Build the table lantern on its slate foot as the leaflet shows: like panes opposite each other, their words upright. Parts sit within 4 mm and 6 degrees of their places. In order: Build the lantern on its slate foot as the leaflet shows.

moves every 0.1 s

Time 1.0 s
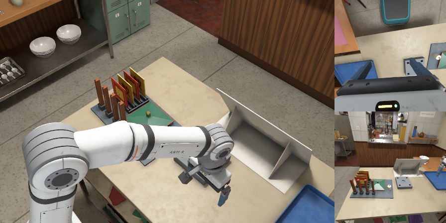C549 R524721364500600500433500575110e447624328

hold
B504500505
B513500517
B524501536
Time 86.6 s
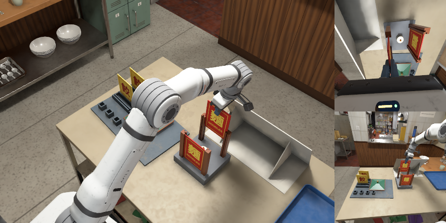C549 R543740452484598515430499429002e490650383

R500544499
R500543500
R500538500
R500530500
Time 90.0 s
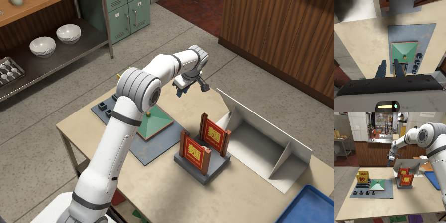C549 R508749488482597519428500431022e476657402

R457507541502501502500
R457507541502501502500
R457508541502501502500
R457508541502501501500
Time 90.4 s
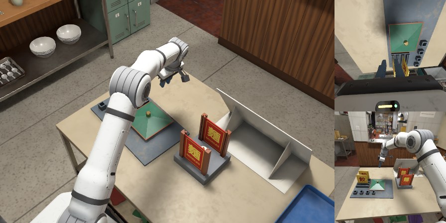C549 R493752503480596520427500432022e470664411

R458509541502501501500
R458509541502501502500
R458510541502501502500
R459510541502502502500
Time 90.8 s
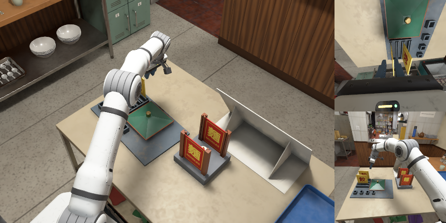C549 R474756521479595523426499433022e462676421

R462510538502501501500
R471508529502501501500
R480505519
R491502510
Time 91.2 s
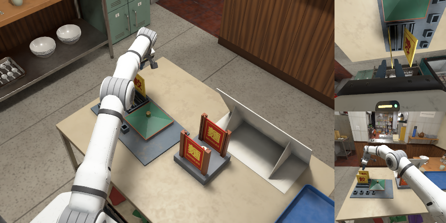C549 R462759534478594525425500434022e457690428

hold
hold
R500499499
hold
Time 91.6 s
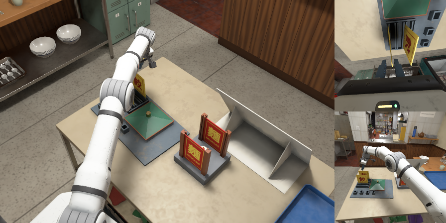C549 R461760535478594525425500434022e457691429

hold
R500507500
R500515500501500501500
R500524500
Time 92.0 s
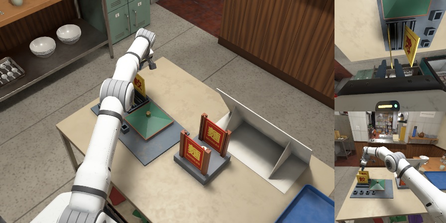C549 R461762534477594525425500434022e457692429

R501525500
R500524499
R500518500
R500509500
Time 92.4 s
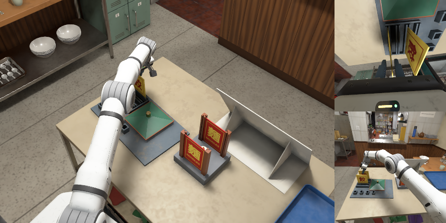C549 R461772534477594526425500434022e457695430

R500503500
hold
R499500499500500500478
hold
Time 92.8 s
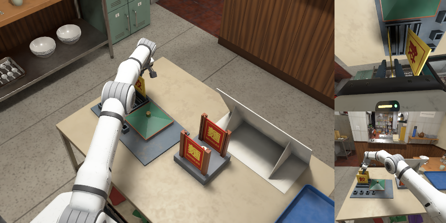C549 R461773534477594526425500434018e457695430

hold
hold
hold
hold
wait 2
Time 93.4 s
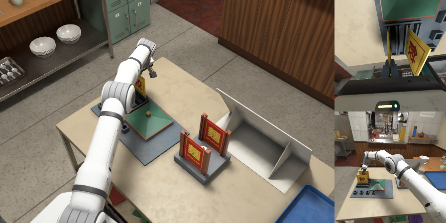C549 R461773534477594526425500434002e457695430

R500494500
R500486500
R500476500
R500471500
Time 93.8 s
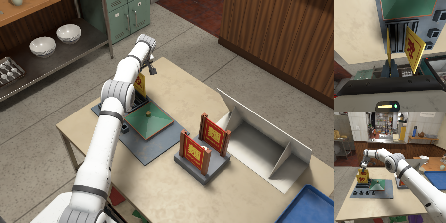C549 R461766534477594526425500434002e457693430

R500473500
R500480500
R500490499
hold
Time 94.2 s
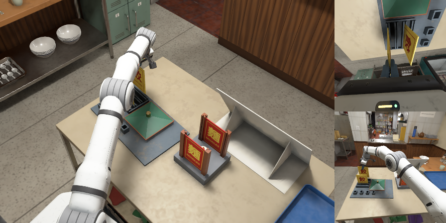C549 R461760534477594526425500434002e457690429

hold
hold
R504496495500503500500
R509492488500506500500
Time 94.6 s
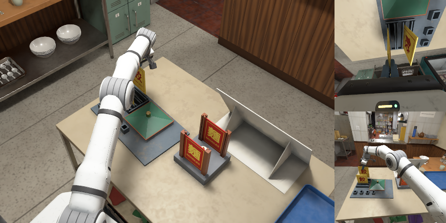C549 R462759533478594527423500436002e457689428

R518484477500512500500
R524480468500516499500
R528476463500519499500
R529476461499519500500
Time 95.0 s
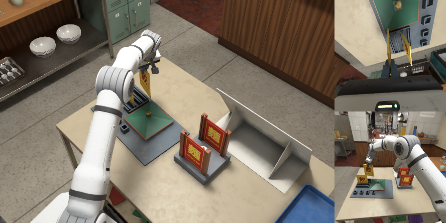C549 R471751521485594531411500455002e459669418

R530476461499520500500
R530476461499520500500
R530476461500520500500
R530476462499520500500
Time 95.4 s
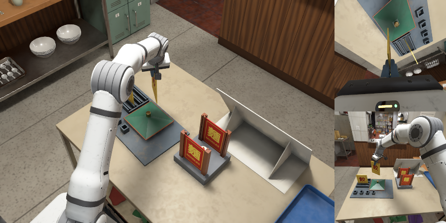C549 R483741505493594534402500482002e460653404

R530477462499520500500
R529477462499520500500
R529477462500520500500
R529477462500520500500
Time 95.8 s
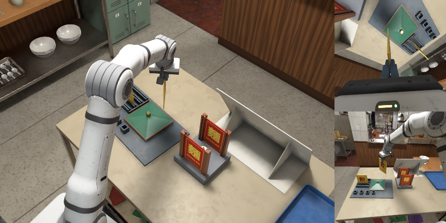C549 R495732490503594535400499510002e461642392

R530478463499520500500
R529478463499520500500
R528480464499520500500
R528482464500520499500
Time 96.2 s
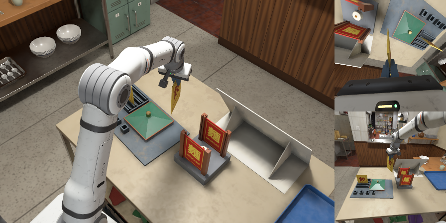C549 R506725477511594532406499534002e461635380

R529486463500520499500
R529489462500520500500
R529493461500520500500
R527496462499519500500
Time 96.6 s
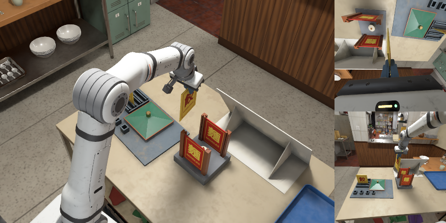C549 R519720460521594528421499561002e460630371

R521499470499515500500
R515500480500510500500
R507501490
hold
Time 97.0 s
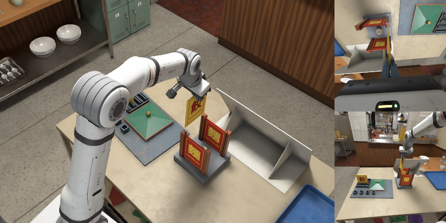C549 R524720452524594525429499570002e461629367

hold
hold
hold
R500504500500500499500
R501509500
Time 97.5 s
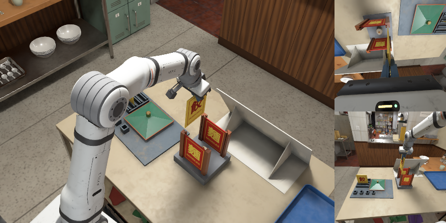C549 R524720452524594525429500570002e461629367

R500511500
R500509500
R500507500
R500506500
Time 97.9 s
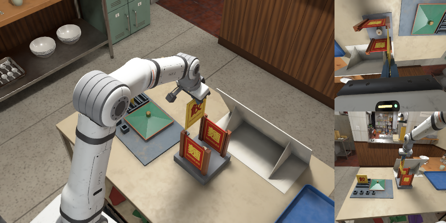C549 R524724452525594525429500570002e461630368

R500506500
R500505500
hold
hold
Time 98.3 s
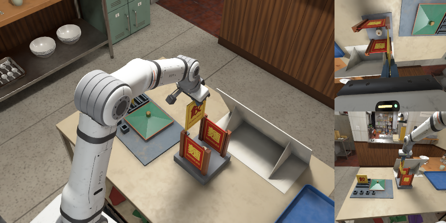C549 R524726452525594525429500570002e462630369

hold
R500508500
R500517500
R500530500
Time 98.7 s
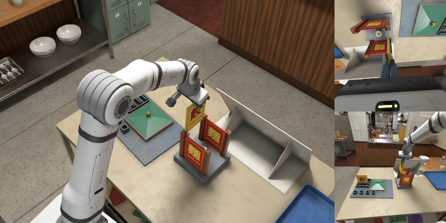C549 R524731453525594525429500570002e463631370

R500538500
R500544500
R500544500
R499544500
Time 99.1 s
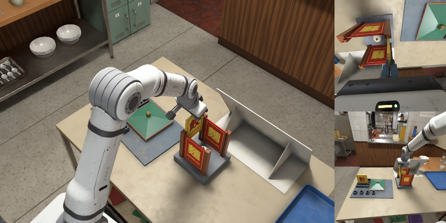C549 R524748453525594525429500570002e467635376

R499543500
R500538500
R500530500
R500520499
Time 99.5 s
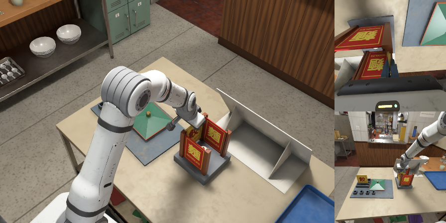C549 R524763453525594525429500570002e472640384

R499512499
R500505500
hold
hold
R500500500500500500520
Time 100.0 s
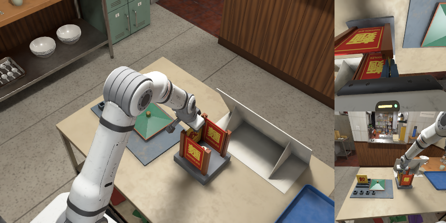C549 R524765452525594525429500570002e473642385

hold
hold
hold
hold
